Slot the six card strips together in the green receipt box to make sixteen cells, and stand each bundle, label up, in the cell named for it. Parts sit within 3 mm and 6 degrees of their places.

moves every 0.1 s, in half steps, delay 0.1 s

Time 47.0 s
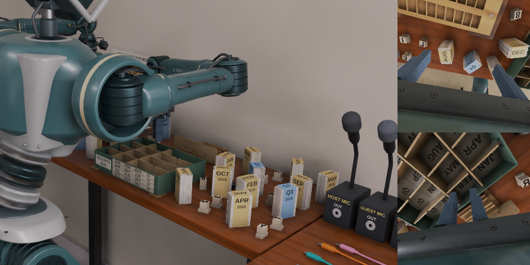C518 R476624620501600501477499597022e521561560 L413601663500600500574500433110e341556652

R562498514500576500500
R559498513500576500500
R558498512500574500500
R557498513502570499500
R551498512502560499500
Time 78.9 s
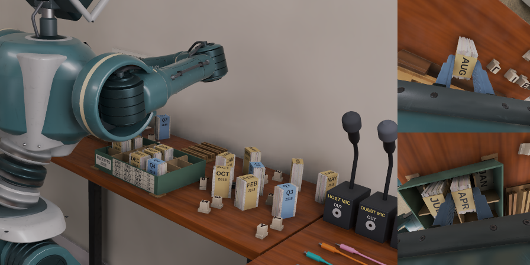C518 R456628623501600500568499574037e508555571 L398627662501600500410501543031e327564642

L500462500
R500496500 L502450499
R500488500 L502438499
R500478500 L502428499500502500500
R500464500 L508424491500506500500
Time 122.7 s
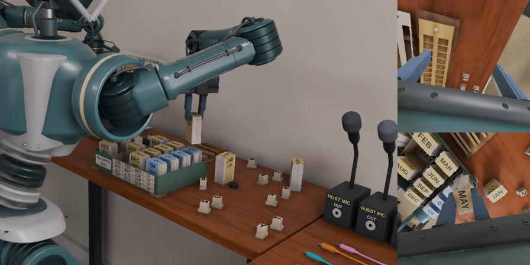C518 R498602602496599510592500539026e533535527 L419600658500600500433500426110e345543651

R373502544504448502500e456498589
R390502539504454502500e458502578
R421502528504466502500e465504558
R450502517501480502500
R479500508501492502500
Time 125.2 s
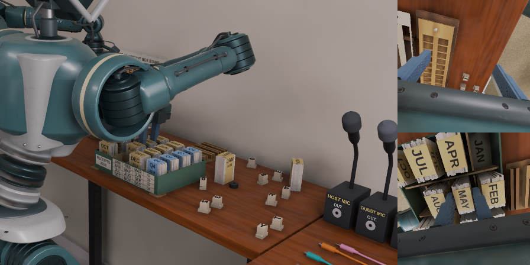C518 R468626612490599509567500574031e522545555 L419600658500600500433500426110e345543651

R504452499500498500500e502476486
R524444492500486497500
R548448484502470496517
R584472473502448493500
R611496465501432492500
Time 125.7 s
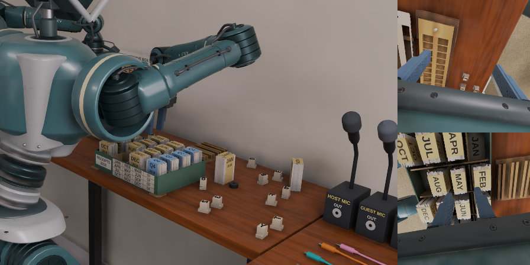C518 R475614610491599509556498583041e525541549 L419600658500600500433500426110e345544651

R623510462502422489500
R620512464502418489500e538522430
R611512465500418490500e530518436
R606512469500418490500e523518443
R597512470498418491500e519518451
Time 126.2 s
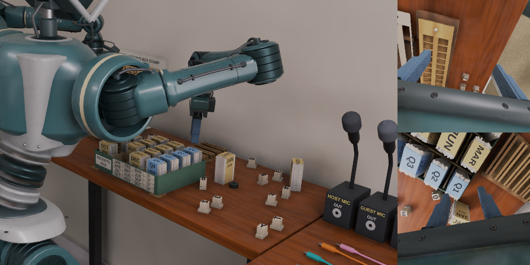C518 R505616600495600504489495599048e536546531 L419600658500600500433500426110e345544651

R587512473498420491500e513514461
R571510478498424491500
R554510482498432494500
R533506491498450497500
R519504496498468497500
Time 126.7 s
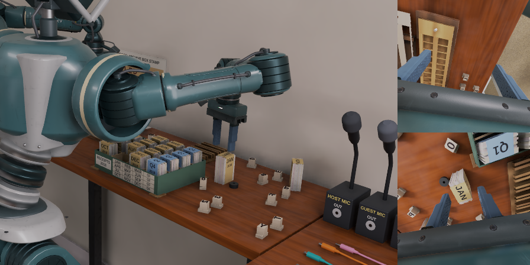C518 R524619594500600501430499572048e539551521 L419600658500600500433500426110e345544651

R506502498499484498500
hold
hold
R498500501
hold
hold
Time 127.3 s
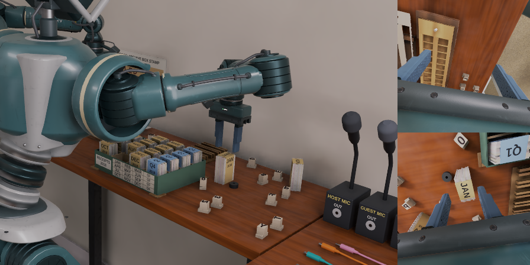C518 R525620593500600500423500564048e539551520 L419600658500600500433500426110e345544651

R500512503500498497493
R496524505
R495536504500498500500
R498538501
R502532499
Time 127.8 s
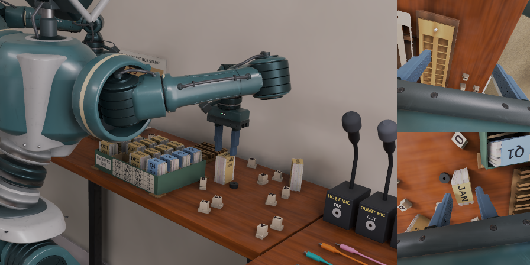C518 R525624594501600500423501563041e539553522 L419600658500600500433500426110e345544651

R502520499500500500479
R500508500
hold
hold
R500500500
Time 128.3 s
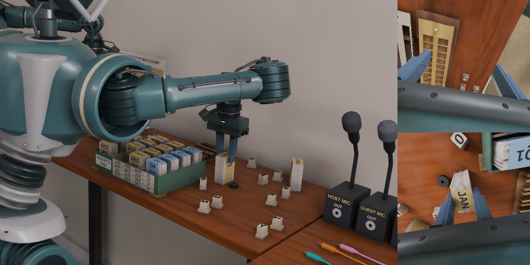C518 R525628594501600500422501563030e539555522 L419600658500600500433500426110e345544651

R500486500
R500470500
R500448500e496472495
R500430500e495466494
R500414500e494462492
R497408502500502500500e491458494
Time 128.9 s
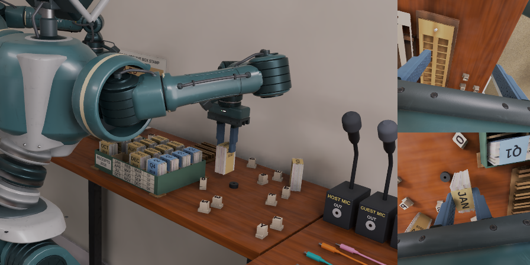C518 R525619594501600500422501563030e539551521 L419600658500600500433500426110e345543651

R475414513500518500500e487458512
R451432528500536500500
R424462546500558500500
R405490557500572500500
R395504563500578500500
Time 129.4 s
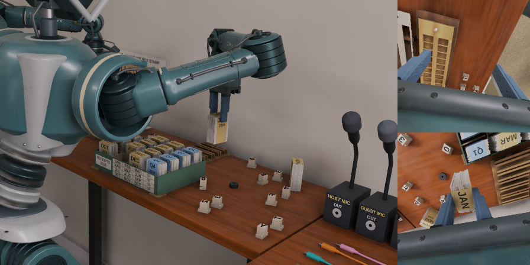C518 R513600601501600500446501584030e533540531 L419600658500600500433500426110e345543651

R393506564500582500500e450474587
R395506563503582500500e443474584
R397506563503582500500e436478582
R397504563503582500500
R396504561500580500500
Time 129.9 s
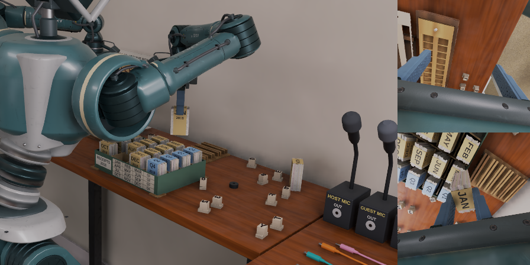C518 R489601616502600500508500600030e522535549 L419600658500600500433500426110e345543651

R405504557500574500500
R417506549501564502500
R443504534503546500500
R464502522503530500500
R484500509
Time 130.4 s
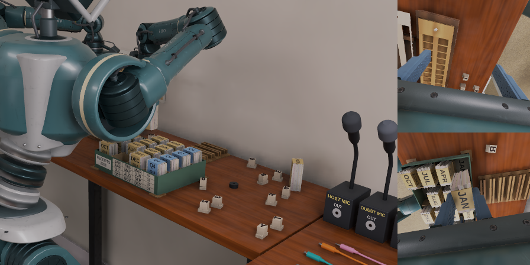C518 R465603631502600501565499576030e503534567 L419600658500600500433500426110e345543651

R495500504500504500500
hold
hold
R499520498
R499542498
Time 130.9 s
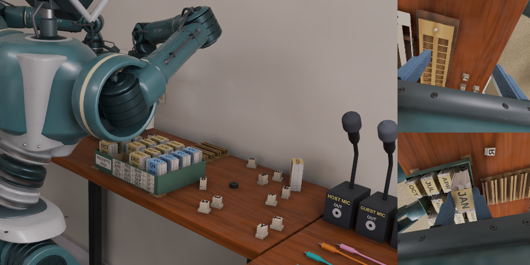C518 R464603631502600501568498574030e502534568 L419600658500600500433500426110e345543651

R500568500
R503584500
R502588499
R500576500e498534514
R500552500e496522511
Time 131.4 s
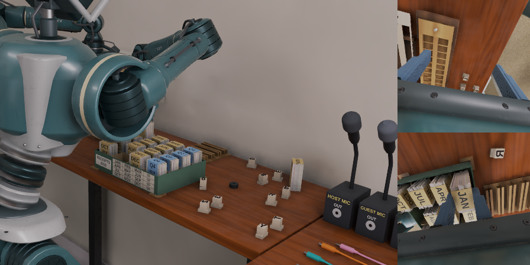C518 R464620631501600501567499574030e503542571 L419600658500600500433500426110e345544651

R500528500e498510504
R500510500
R500504500500500500510
R500504500500500500505
R500502500
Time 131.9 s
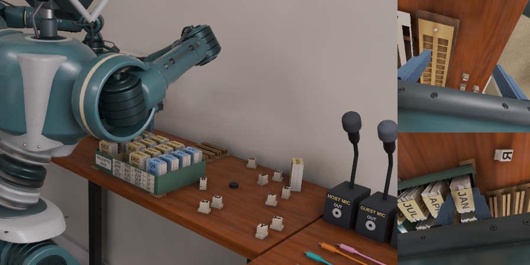C518 R464628631501600501567499574032e502545572 L419600658500600500433500426110e345544651

hold
R500496500
R500488500
R500478500
R500464500
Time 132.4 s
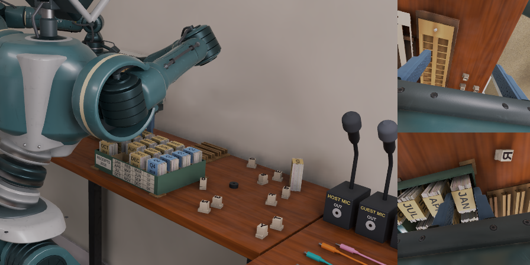C518 R464627631501600501567499574035e502545572 L419600658500600500433500426110e345544651

R503452498500502500500
R523444491500514500500
R549446482500532500514
R582466470500556500500
R606490459498572501500
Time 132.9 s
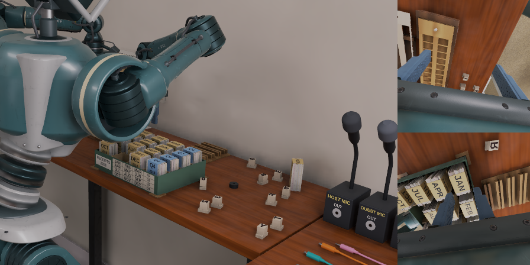C518 R471614629501600501578498562042e508536564 L419600658500600500433500426110e345544651

R617504456500582503500e559478435
R615506457500582500500e550480436
R612504457499582498500
R608504458500582500500
R608504461500584500500
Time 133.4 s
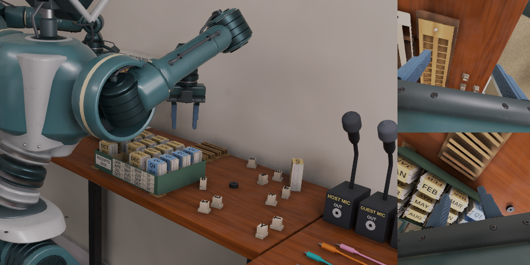C518 R500614617501600500600499494049e522532547 L419600658500600500433500426110e345544651

R602504463500582500500e534502448
R598504465500582500500e536514451
R596506464499582498500e539528452
R593506464499582498500e531526455
R590506466500582500500e528528457
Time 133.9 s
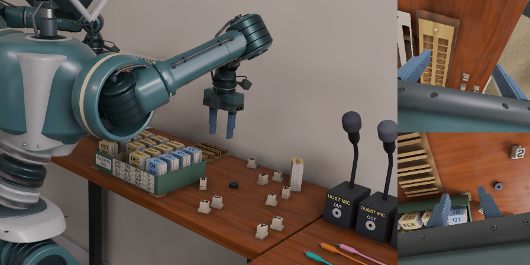C518 R524615608501600500574499433049e529535536 L419600658500600500433500426110e345543651

R588504468500582500500e523522463
R583504468500582500500e521524467
R577504470499582498500e517524473
R574504473500584500500
R570504473500582500500
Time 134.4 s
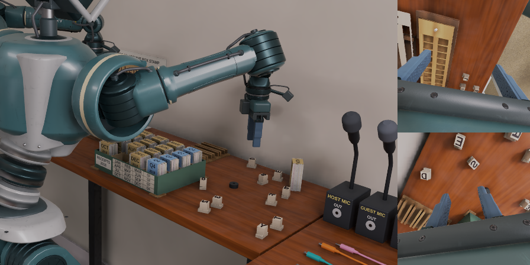C518 R546617599501600500508500400049e535542527 L419600658500600500433500426110e345543651

R568504475500582500500e509520486
R563504478500582500500e507518490
R559506479500584500500e505514494
R555504480499584498500
R549504482499582498500e506518501
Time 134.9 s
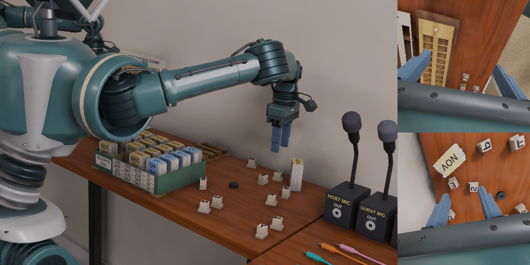C518 R564618592501600500438500421049e537546523 L419600658500600500433500426110e345543651

R541504485500582500500e506518501
R537506486500582500500
R529504489500580500500
R522504493500572500500
R512502496499554498500
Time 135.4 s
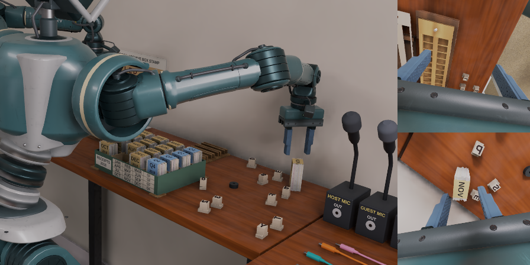C518 R575619588501600499401501490049e538549524 L419600658500600500433500426110e345544651

R506502498499536498500
R502500499500516500500
hold
R500500500500500500500
hold
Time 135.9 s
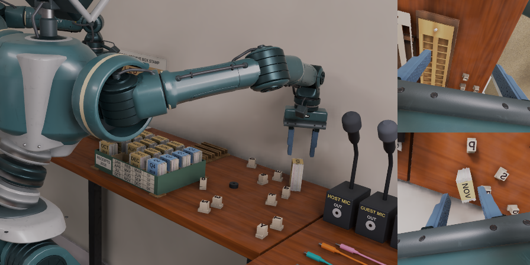C518 R576619587501600498401501513049e538549524 L419600658500600500433500426110e345544651

R498502501500500500490
R495512504
R492524506502498499500
R494536505
R498540501
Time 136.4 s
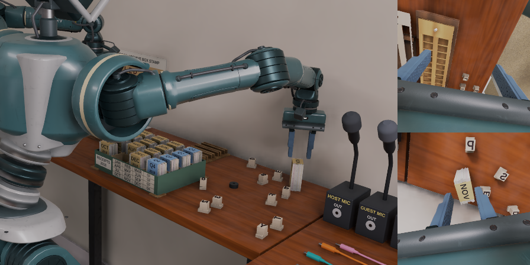C518 R575623588502600499401502512039e538550524 L419600658500600500433500426110e345544651

R500532500
R501520502500502500479
hold
R500504500500500500500
hold
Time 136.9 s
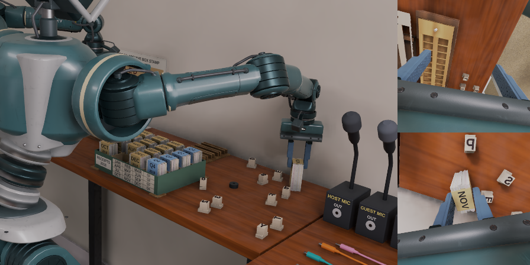C518 R575629588502600499401502512029e538553525 L419600658500600500433500426110e345544651

R500498500
R500484500
R500468500
R500446500
R500432500
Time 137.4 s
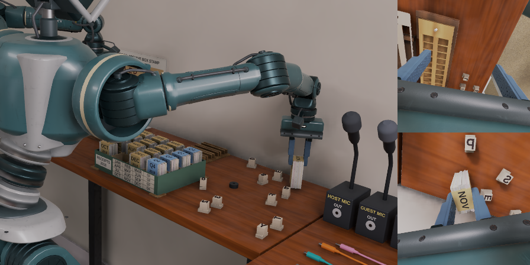C518 R575626588502600499401502512029e538551525 L419600658500600500433500426110e345544651

R500414500
R496406498500496500500
R477414499500480500500
R457432502500460500500
R437460502498438501500
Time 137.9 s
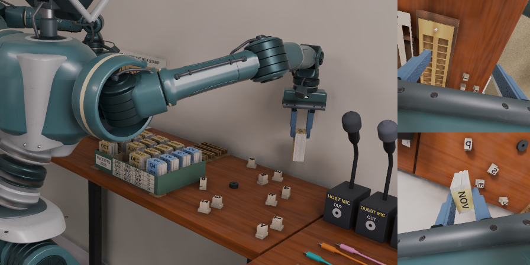C518 R572603588502600500400502503029e536541521 L419600658500600500433500426110e345544651

R424488501498426501500e498480477
R416502504498420501500
R415502503500418500500
R415502503500418500500
R415502503498420501500
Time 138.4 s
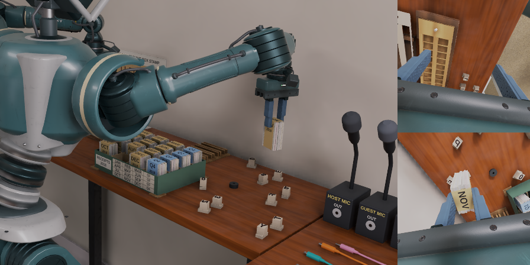C518 R554600589502600499417501445029e536538516 L419600658500600500433500426110e345543651

R416502504498420501500
R416502504500418503500
R417502502501418502500
R415502503500420500500e496492511
R415502503500420500500e493490518
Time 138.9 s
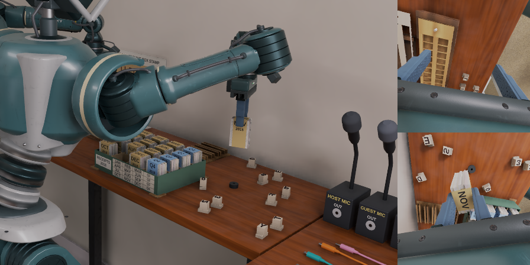C518 R532601590502600500476500403029e536538515 L419600658500600500433500426110e345543651

R416502504498420501500
R418502503498418501500
R418502503500418500500
R415502503500418500500
R415502503498420501500
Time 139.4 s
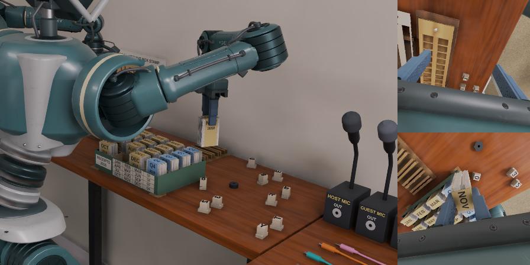C518 R510601592502600500548499412029e535537521 L419600658500600500433500426110e345543651

R416502504498420501500e487494539
R416502504500418503500e485496543
R416500504501418502500e482496546
R417502502500420500500
R417502502500420500500
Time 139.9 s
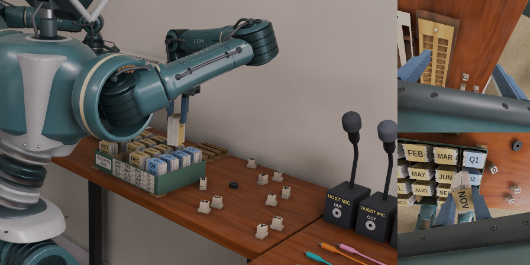C518 R487602593501600500595499467029e531536533 L419600658500600500433500426110e345544651

R416502504500418500500
R416502504500418500500
R418502503498420501500
R421502504498422501500e464504556
R428502503501430502500e462502550
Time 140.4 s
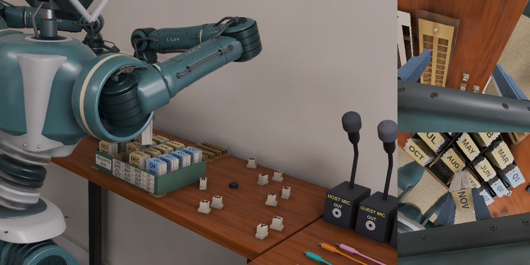C518 R463602594501600500589499546029e522537551 L419600658500600500433500426110e345543651

R445502503501448502500
R464502502500466500500
R484500502500484500500
hold
hold
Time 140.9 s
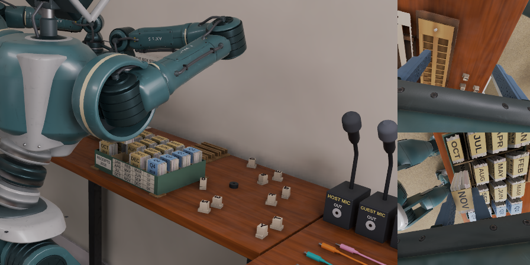C518 R453603595501600501568499574029e517538557 L419600658500600500433500426110e345543651

R500498500500500500500
hold
R500510500
R502530499
R500556497498500501500
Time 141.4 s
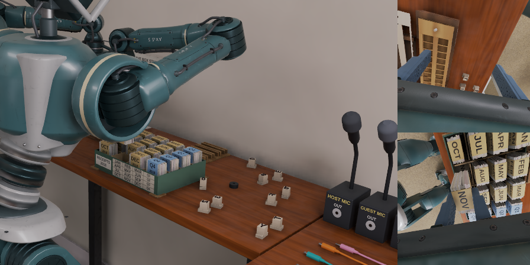C518 R453605595501600501568499574029e517539558 L419600658500600500433500426110e345543651

R500578497
R502588499
R500582500
R500562500
R500540500
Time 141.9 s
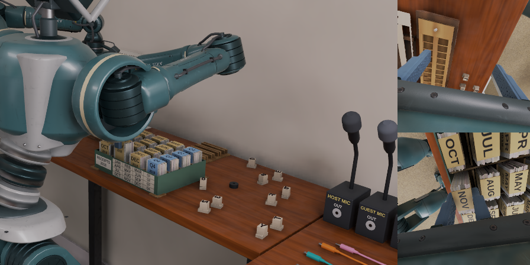C518 R453625595500600500567500574029e518550562 L419600658500600500433500426110e345543651

R501520502
hold
R500502500500500500510
R500502500500500500505
R500500500
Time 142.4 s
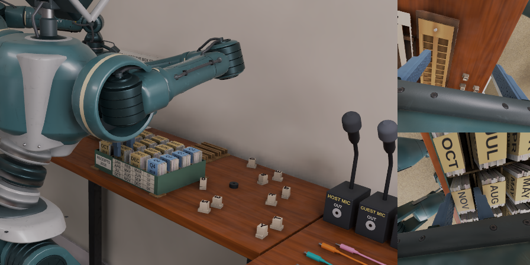C518 R453628595500600500567500574038e517551562 L419600658500600500433500426110e345543651

hold
R500494500
R500484500
R500470500
R500458500
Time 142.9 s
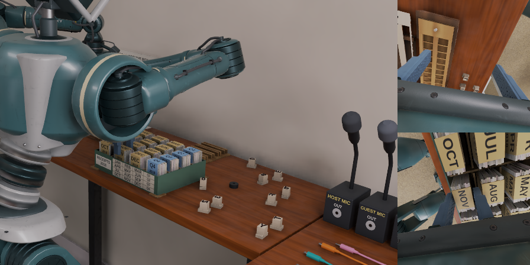C518 R453624595500600501567500574034e518550561 L419600658500600500433500426110e345543651

R511448494
R530440483e523462461
R560444466
R592462447
R616478435500500500540
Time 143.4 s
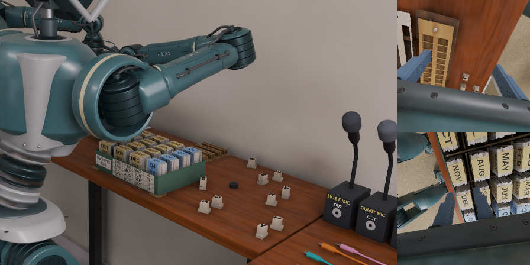C518 R464611588500600501567499574034e527543547 L419600658500600500433500426110e345544651

R626486432500500500540
R626484432500500500540e555514345
R622484433500500500540e535516348
R622484433498500501540e520524349
R622486433497498500540e508530355
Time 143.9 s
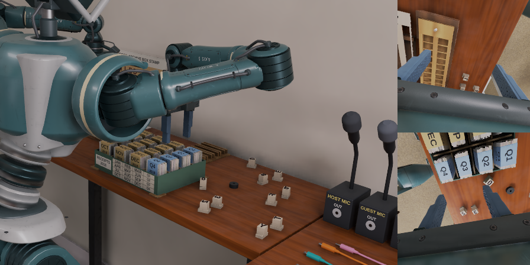C518 R496607570499600501568499574075e539547507 L419600658500600500433500426110e345544651

R623484434499498498535e493532369
R620484437e483530383
R621484435
R620484437
R615484440500500500500
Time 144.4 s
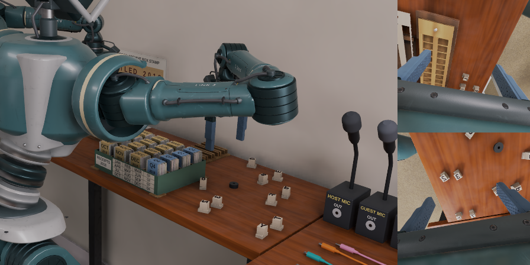C518 R524603554500600501567499574110e536554482 L419600658500600500433500426110e345544651

R607486443
R586488454
R557492470
R531496485
R514498495
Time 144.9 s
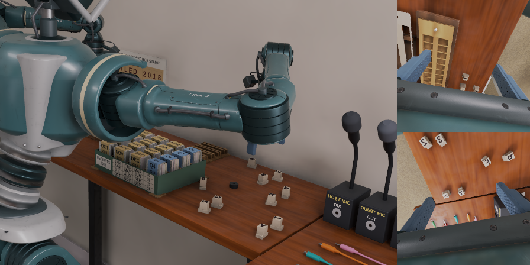C518 R546600542499600501567500574110e531559469 L419600658500600500433500426110e345544651

hold
hold
hold
hold
hold
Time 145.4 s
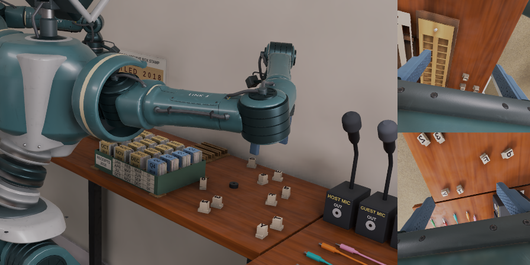C518 R547600542500600500567500574110e531559469 L419600658500600500433500426110e345544651

hold
hold
hold
hold
